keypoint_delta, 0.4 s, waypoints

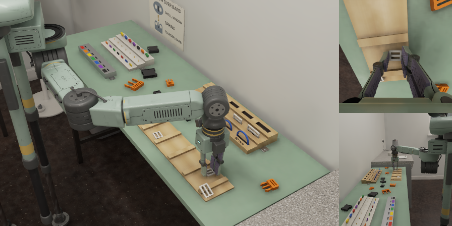R 123 874 884, 0 100 0, 91 0 42, 26. Base. Camera 901, 0 60 80, 100 0 0

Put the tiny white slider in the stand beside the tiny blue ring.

R495482503504500514495500487 B500500500
